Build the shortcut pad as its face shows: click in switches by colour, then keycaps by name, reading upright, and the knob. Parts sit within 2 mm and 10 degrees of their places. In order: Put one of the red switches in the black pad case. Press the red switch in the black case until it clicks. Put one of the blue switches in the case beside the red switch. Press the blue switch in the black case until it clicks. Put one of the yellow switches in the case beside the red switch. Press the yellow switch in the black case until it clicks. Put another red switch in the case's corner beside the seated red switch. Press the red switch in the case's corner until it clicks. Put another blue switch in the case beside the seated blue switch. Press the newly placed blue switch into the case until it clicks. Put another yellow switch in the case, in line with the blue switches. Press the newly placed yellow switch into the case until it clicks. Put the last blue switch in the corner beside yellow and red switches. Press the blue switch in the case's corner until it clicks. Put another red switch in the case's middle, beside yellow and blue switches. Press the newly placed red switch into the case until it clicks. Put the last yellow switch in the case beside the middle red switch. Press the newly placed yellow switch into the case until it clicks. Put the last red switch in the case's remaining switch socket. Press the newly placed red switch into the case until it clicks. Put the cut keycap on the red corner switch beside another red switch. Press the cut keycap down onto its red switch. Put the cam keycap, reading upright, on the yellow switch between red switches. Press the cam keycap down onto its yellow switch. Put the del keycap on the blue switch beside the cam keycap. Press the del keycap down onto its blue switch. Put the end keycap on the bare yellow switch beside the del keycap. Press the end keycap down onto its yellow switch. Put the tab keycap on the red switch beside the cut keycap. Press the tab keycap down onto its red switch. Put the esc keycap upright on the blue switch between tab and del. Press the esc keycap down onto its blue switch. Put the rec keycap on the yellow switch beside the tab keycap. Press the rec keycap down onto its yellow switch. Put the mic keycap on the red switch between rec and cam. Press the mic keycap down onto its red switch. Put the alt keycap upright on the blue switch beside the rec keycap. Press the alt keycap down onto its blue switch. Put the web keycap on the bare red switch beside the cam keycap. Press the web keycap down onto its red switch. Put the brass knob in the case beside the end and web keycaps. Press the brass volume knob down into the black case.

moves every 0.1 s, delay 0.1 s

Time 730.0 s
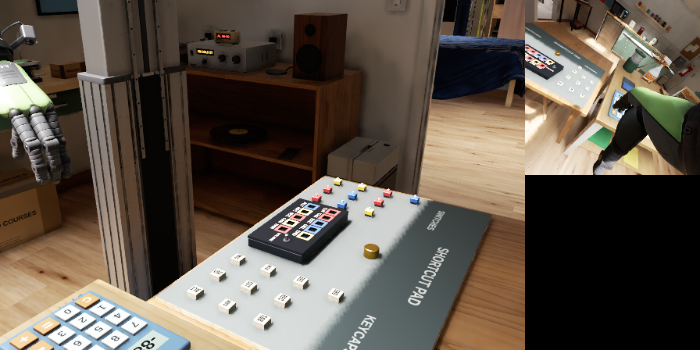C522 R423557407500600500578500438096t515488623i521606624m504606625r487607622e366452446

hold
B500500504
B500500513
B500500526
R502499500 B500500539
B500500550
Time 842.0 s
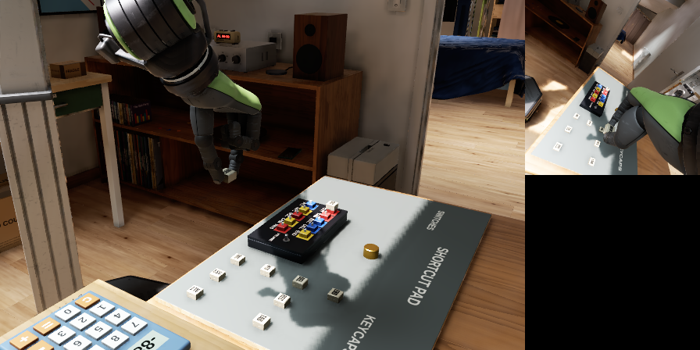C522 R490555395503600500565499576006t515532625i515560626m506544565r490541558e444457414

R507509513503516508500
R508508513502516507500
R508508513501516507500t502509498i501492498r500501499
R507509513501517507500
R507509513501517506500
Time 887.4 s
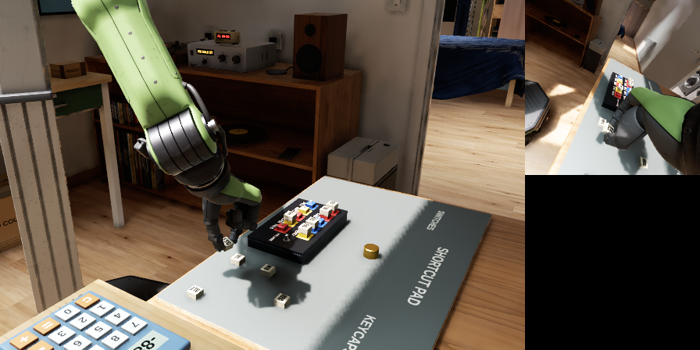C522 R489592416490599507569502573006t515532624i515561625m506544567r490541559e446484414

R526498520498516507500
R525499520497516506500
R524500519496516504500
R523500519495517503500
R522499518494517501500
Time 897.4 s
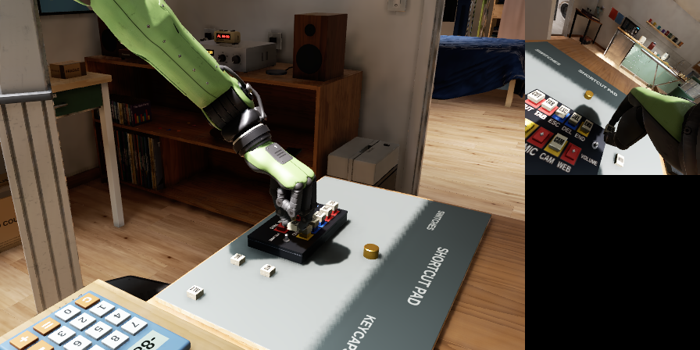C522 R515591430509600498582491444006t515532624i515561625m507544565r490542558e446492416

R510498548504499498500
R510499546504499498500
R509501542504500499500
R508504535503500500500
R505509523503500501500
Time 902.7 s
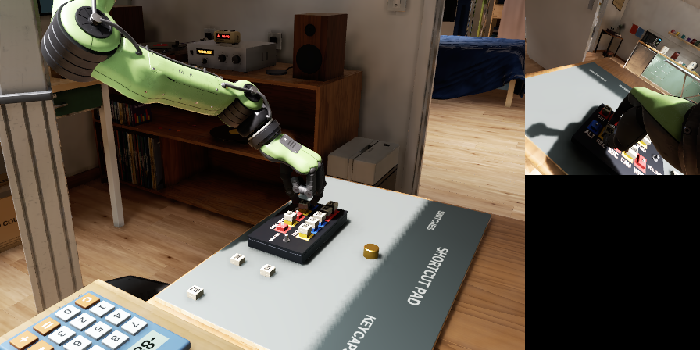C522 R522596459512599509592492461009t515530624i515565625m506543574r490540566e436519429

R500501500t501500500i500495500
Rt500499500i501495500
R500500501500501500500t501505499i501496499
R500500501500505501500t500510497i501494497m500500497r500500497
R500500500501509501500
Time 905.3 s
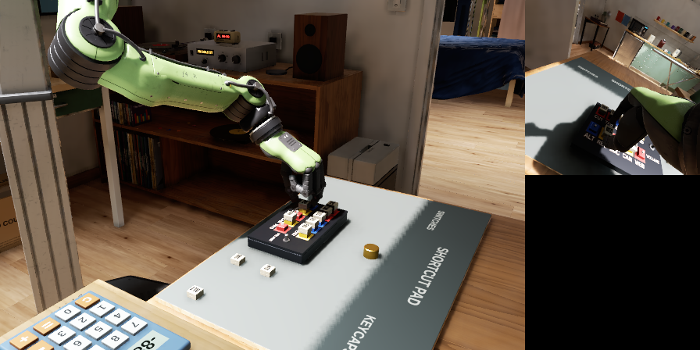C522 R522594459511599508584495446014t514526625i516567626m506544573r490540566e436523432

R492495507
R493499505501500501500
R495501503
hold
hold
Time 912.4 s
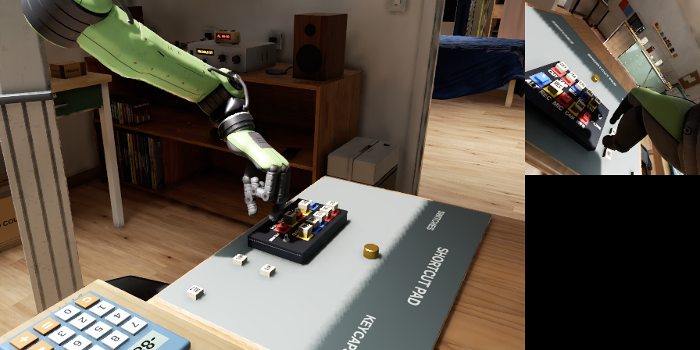C522 R502590435491596475584493446014t515526624i515567626m506543575r490540566e436506420

R500478500e501479500
R500473500e502474498
R500472500e502473498
R500474500e502475498
R500476500e501477499
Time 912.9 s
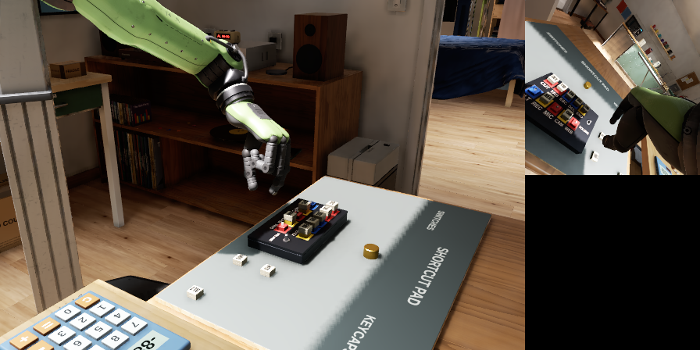C522 R502576435492596474584493446014t515526624i515567626m506543575r490540566e436494420

R500477500e500478500
R500477500e500478500
R500478500e500479500
R500478500e500479500
R500476500e501477500
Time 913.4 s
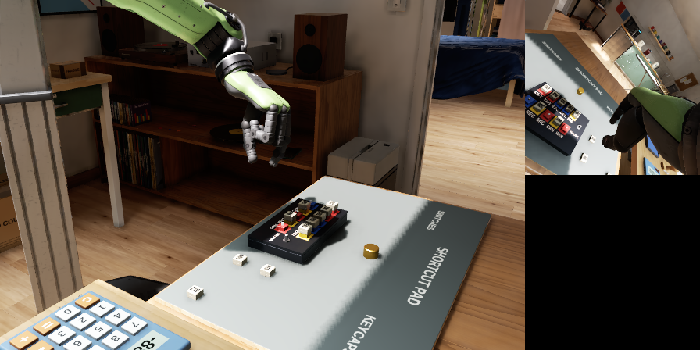C522 R502564435492596474584493446014t515526624i515567626m506543575r490540566e436481420

R501476500e501477500
R501477500e500478500
R500480500e499480501
R500484500e497485503
R500490500e498491502
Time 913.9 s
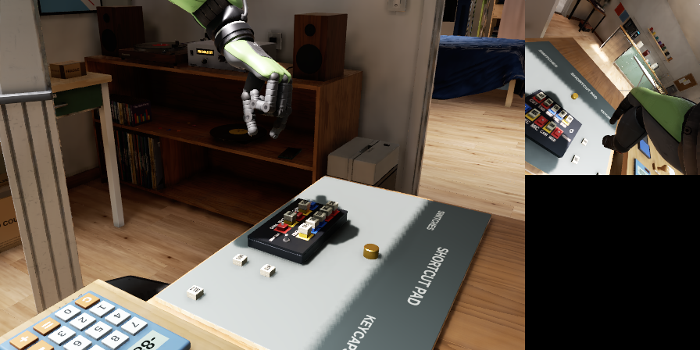C522 R502552435491596475584493446014t515526624i515567626m506543575r490540566e436469420

hold
hold
R496514495504499500500
R493528490508499500500
R490536487511499499500
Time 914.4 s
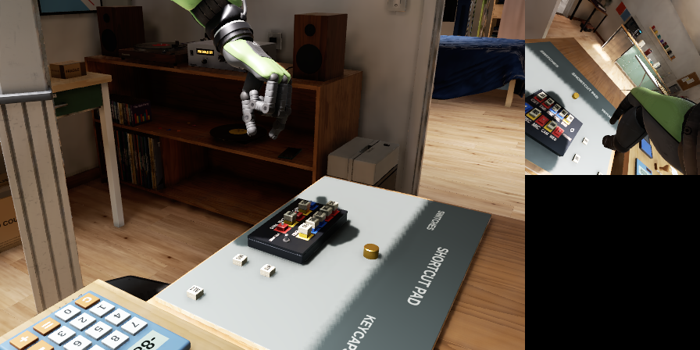C522 R501555434491597478584496446014t515526624i515567626m506543575r490540566e435467421

R490538486512499499500
R490538486512498498500
R491537487512498498500
R491536488511499497500
R492535488510499496500
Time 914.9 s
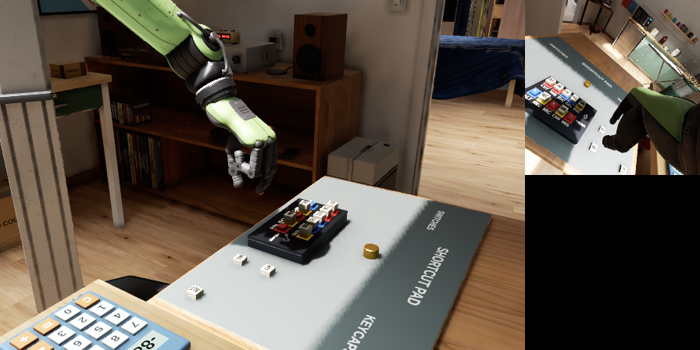C522 R496576427494600500586505449014t515526624i515567626m506543575r490540566e428473424

R493534489509499495500
R494533490509499495500
R496532493507500494500
R497529495506500495500
R499524497504500495500
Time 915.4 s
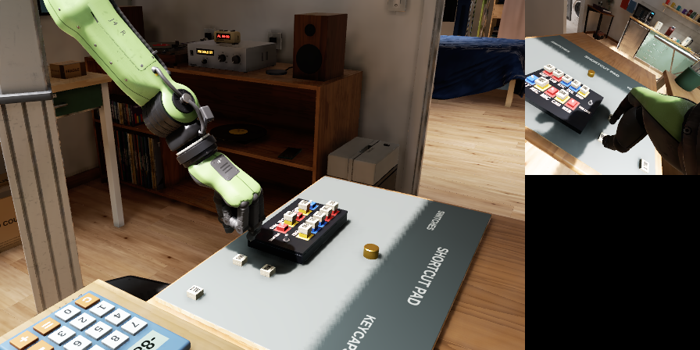C522 R492595423503599516587505450014t515526624i515567626m506543575r490540566e426486435

R500519498503501496500
R500511499
hold
hold
hold
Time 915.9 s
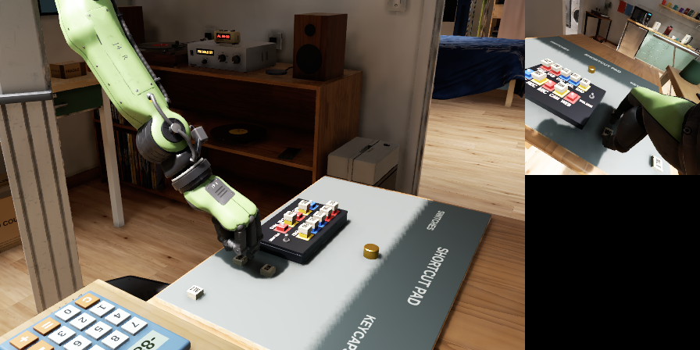C522 R492601423508598520587503450014t515526624i515567626m506543575r490540566e431494443

R501507500498499500500t500505500i500494500
R501513500496497500500
R501511501t500505500i501493500
Rt500504500i501493500
R499501500t500502499i501496499
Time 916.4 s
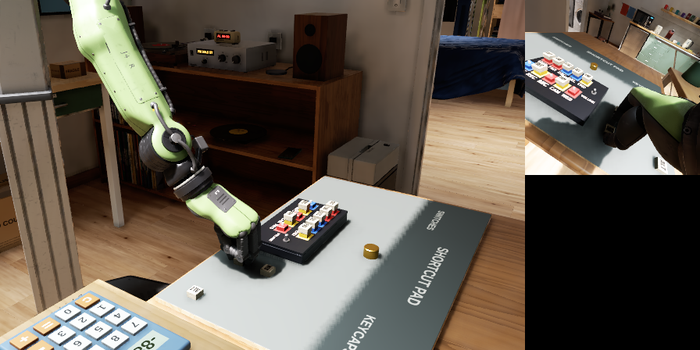C522 R492605422507598516588501452007t515530625i516561626m506543575r490540566e436497448

Rt500507498i501493497m500500498r500500498
Rt500508498m500500497r500500497
Rt501509498i501492498m500500497
Rt501508498i501492498m500500497r500500497
R500499500m500500497r500500497
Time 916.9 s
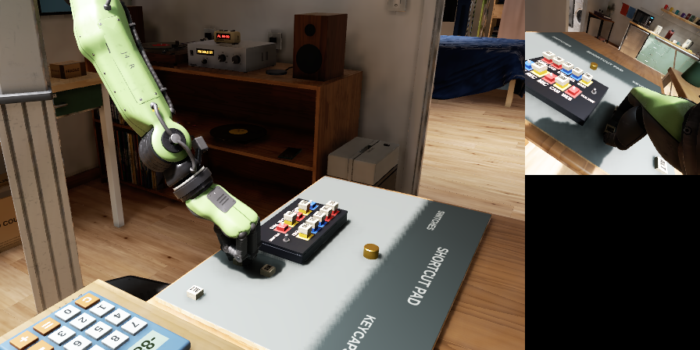C522 R492605422507598516588501452006t515531624i516560626m506543572r490540563e436497448

R500493500501499500500m500500497r500500497
R500484500502499500500t501507498i501493498m500500497r500500497
R501476501503499500500t501505499i501495499m500500497r500501498
R505472506503499500500
R514475517m500501500r500501501
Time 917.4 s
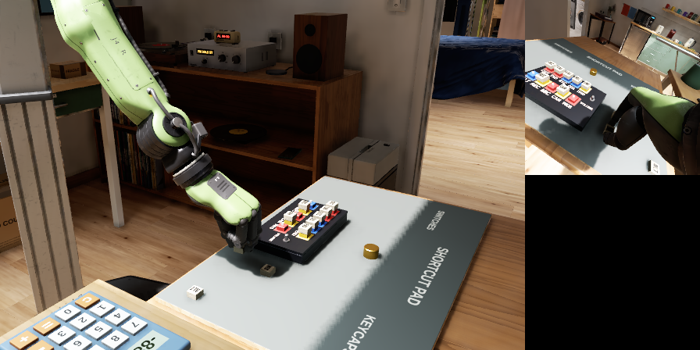C522 R493598423507598519588503453006t515531624i516560626m507544567r490541559e430492441

R523482528501501500500m500500501
R528490535500503500500
R531495537500504500500
R530497537499504500500
R529498536499504500500
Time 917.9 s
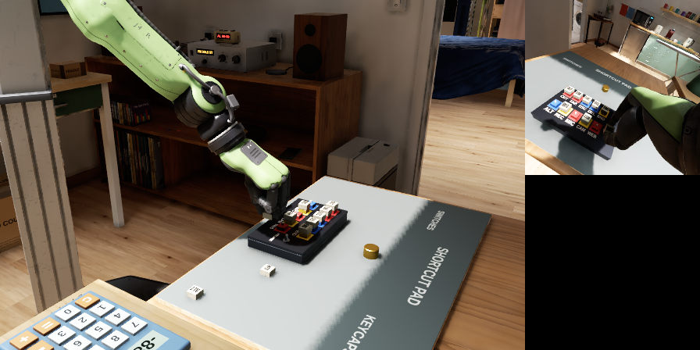C522 R506591439508598520586503450006t515531624i516560626m507544568r490542560e429490439

R526500532500503501500
R522504526500503501500
R515509517500503502500
R508511509500502502500
R503508503
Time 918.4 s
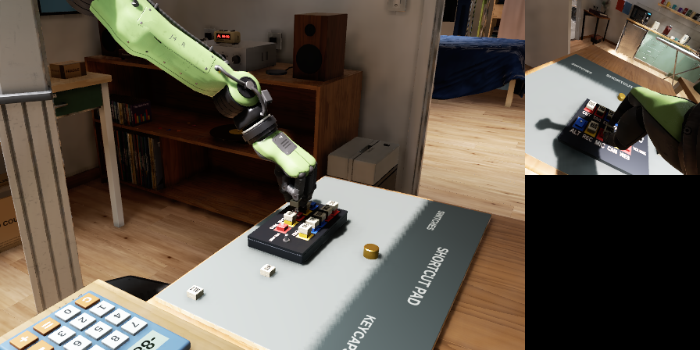C522 R518593453507598518583505444006t516531624i516560626m507544568r490542560e436498450

hold
hold
hold
hold
R500501500499500501500
R500503499
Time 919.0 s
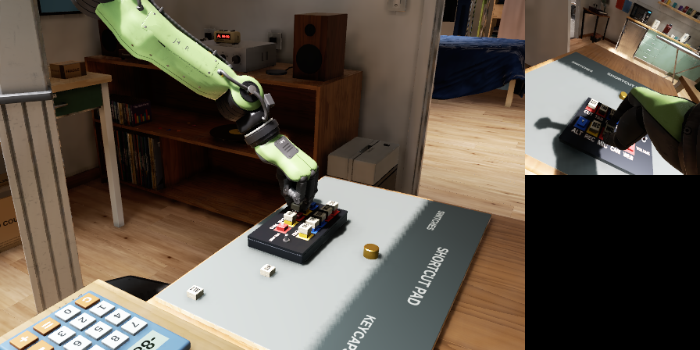C522 R518594453506598518583505444006t516531624i516560626m507544568r490542560e438499452

R500505500
R500505500500499500500
R500503500
R500501500
hold
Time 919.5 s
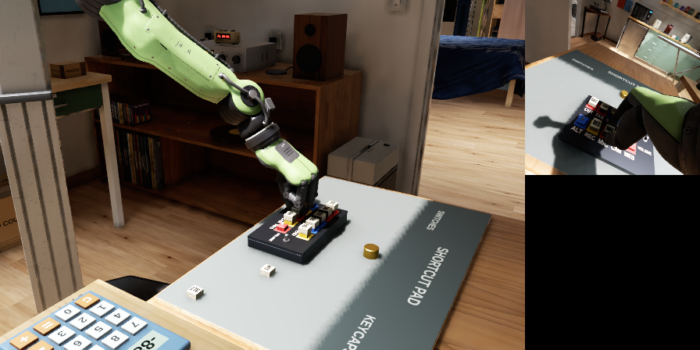C522 R518596453505598518583505445006t516531624i516560626m507544568r490542560e439500454

hold
Rt500503499i500497499
Rt500499500i500499500
Rt500498500i500502500
Rt500497500i500503500
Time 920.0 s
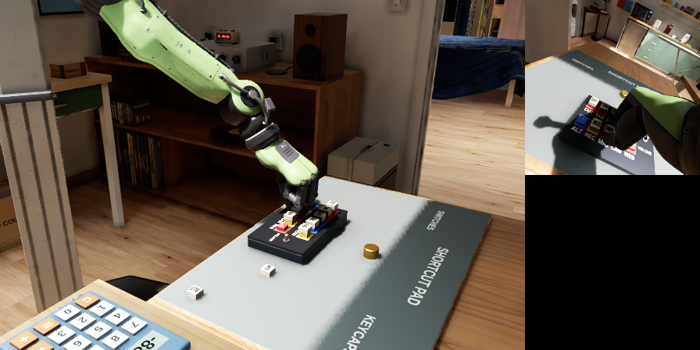C522 R518596453505598518583505445007t515530624i516561626m507544568r490542560e439500454

Rt500496500i499504500
Rt500496500i499507500m500500502r500499502
Rt500499500i500505499m500499503r500499504
Rm500500505r500499504
Ri500500499m500499503r500500503
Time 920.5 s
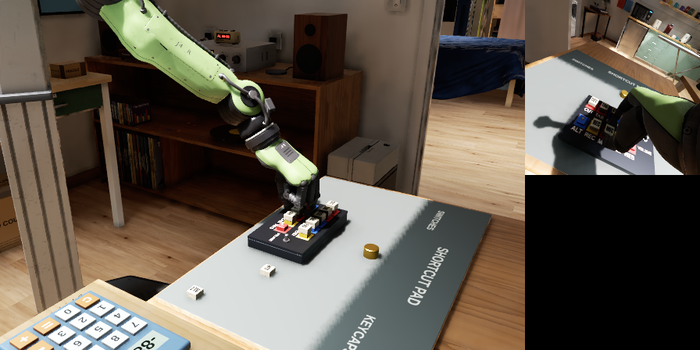C522 R518596453505598518583505445015t515526624i515567626m507543570r490541562e439500454

Rm500500502r500500502
R500497500m500500502
R499493500
R497490502r500500501
R493491506500500501500
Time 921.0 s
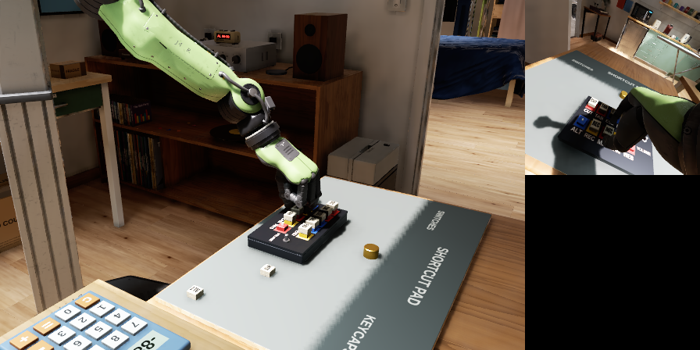C522 R518595453505598518583505445014t515526624i515567625m507543574r490541565e439499453

R491494508
R490499508501500501500
R493504506
R495509502501499501500
R497511499
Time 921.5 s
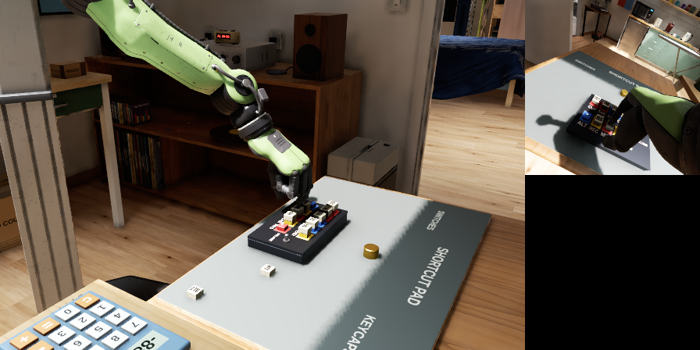C522 R514593456504598519583507445014t515526624i515567625m507543574r490541566e434498451

R496513498
R495515498
Ri499503502
Ri499505503
Ri498507503
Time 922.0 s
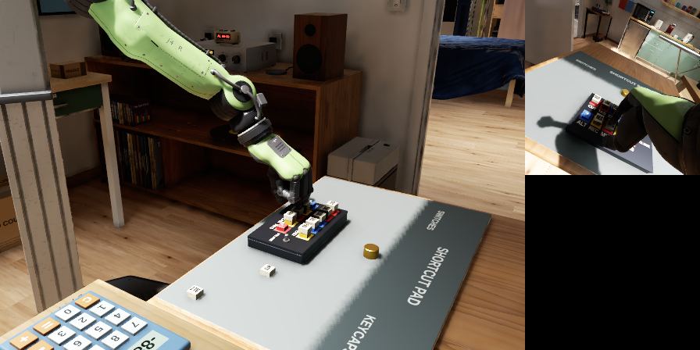C522 R515595455505598519584506446012t515526624i516563623m507543574r490541566e436499452

Ri498509503
R492509501i498510503
R493501500500501502500i498511503
R492493496500505502500i498510503
R491485492501511502500i498509502
